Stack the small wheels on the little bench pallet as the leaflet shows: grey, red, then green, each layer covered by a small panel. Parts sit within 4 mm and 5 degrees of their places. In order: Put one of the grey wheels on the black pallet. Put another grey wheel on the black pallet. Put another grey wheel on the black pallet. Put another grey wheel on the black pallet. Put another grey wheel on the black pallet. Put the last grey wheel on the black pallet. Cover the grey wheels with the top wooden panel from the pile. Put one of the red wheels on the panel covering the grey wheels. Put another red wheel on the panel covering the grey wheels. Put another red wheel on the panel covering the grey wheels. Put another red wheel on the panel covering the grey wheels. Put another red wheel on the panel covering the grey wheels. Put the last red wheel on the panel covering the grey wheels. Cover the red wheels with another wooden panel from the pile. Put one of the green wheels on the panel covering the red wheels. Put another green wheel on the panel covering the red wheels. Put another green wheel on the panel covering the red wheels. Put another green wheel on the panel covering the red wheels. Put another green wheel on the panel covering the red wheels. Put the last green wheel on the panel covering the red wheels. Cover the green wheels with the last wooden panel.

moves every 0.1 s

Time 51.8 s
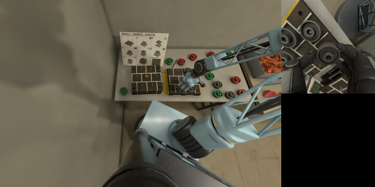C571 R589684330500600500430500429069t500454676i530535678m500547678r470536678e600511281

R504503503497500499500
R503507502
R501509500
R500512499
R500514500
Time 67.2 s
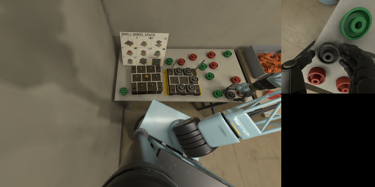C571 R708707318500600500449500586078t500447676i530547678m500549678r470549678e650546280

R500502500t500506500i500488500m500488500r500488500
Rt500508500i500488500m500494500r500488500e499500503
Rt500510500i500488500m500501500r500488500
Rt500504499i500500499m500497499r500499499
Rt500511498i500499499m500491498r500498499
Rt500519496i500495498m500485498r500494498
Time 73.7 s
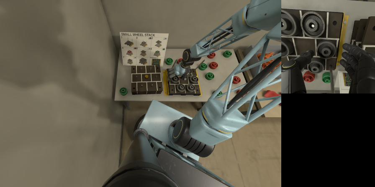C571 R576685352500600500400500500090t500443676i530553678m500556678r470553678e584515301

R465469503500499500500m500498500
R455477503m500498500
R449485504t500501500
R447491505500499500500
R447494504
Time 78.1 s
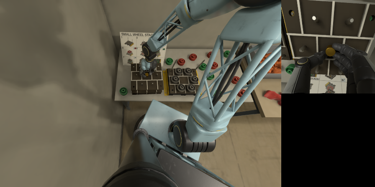C571 R514676357500600500400500496013t500487674i530521675m500523676r470531677e553514304

R501445501e509478460
R503443500e507480458
R508445500e508481458
R517448501e508484460
R530455500499501500500
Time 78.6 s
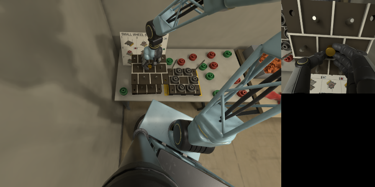C571 R520648357500600501400500496013t500487674i530521675m500523676r470531677e558503282

R541465499
R549478499500501500500
R553489499500501500500
R555496499
R555499499
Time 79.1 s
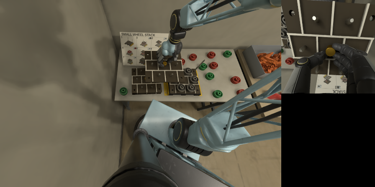C571 R547641356500600501400500498013t500487674i530521675m500523676r470531677e563499268

R555500498499501500500
R555499498
R555499498500501499500
R554500498
R554500498
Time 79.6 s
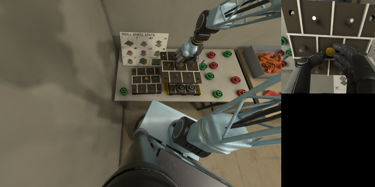C571 R576642355499600500400499499013t500487674i530521675m500523676r470531677e569499267

R554500499500501499500
R552500499
R548499498
R537498499
R524498499
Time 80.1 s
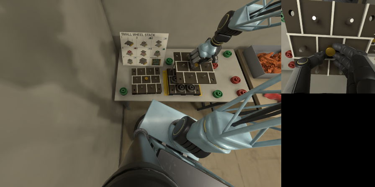C571 R600643355500600500400500500013t500487674i530521675m500523676r470531677e576501269

R511498499
R503498500
hold
hold
R500509500498500500500
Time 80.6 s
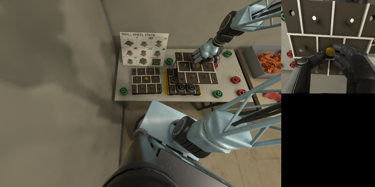C571 R602643355500600500400500500013t500487674i530521675m500523676r470531677e577501269

R500519500498500499500
R501520500
R500514499499500500500
R500511498
R500514500
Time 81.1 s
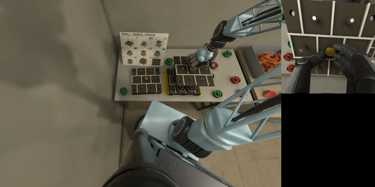C571 R603654355501600498400501500013t500487674i530521675m500523676r470531677e581504276

R500520500
R500526499
R500529499
R499529500
R499529499
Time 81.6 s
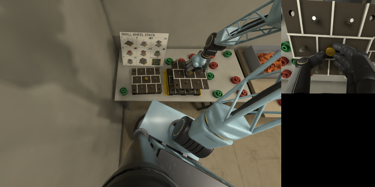C571 R602670355501600498400501500013t500487674i530521675m500523676r470531677e586509287

R500529499
R500529499
R500527499
R500518499
R500508500
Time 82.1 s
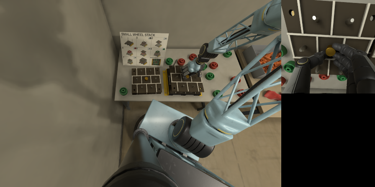C571 R603684355501600498400501500011t500488674i530520675m500522675r470530676e591516298

hold
R500499499m500492497r500503501
Ri500487495m500497499
Rt500510495m501500500
Rt500491500i500507500m500506499r500499500
Rt500492498i500505499
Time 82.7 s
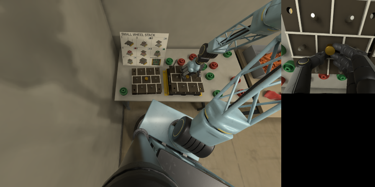C571 R602684356500600499400500500005t500489673i530522675m500518674r470529676e592516299

Ri500505498m500506498
Rt500492497i500506499m500505498
R500501499t500488500i500509500m500505498r500501500
Rt500485502i500508501m500506498
Rt500489503i500505501m500508500
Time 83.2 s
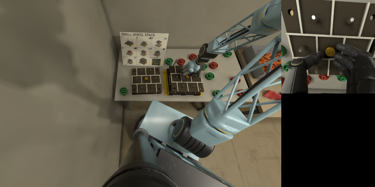C571 R603684355501600498400501500030t500474672i530533674m500527671r470529676e592516299

Rm500509502
Rt500498501m500506502
hold
hold
R500493500t500490502i500504503m500504505r500513503
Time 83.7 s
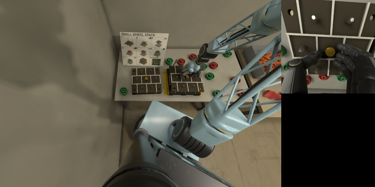C571 R603684355501600498400501500043t500469673i530535675m500535673r470529676e592516299

R500485500t500486502i500508503m500507505r500519503
R500479500501500500500t500484502i500510503m500510504
R501476501502499501500t500486501i500511501m500510501r500512500
R501470505501497501500t500487500i500511500m500511500r500509499e491488479
R501466512500494500500t500487500i500512499m500511500r500510499
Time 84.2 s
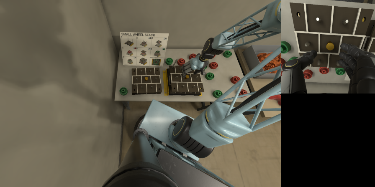C571 R603673356500600500400500498075t500450676i530548678m500548678r470549678e588511290

R501472527500490500500t500487500i500512500m500512500r500511500
R504484539500486500500
R505500546499485500500
R504511548500485500500
R503518547500485500500
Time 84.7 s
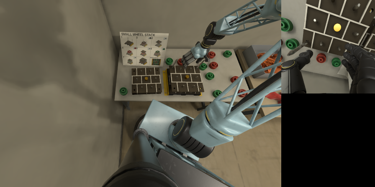C571 R604666376500600499404500473098t500438676i530560678m500560678r470560678e592515297

R504520545501485500500
R503523545501485500500
R503525543501485500500
R503529540501486500500
R503532536502486500500
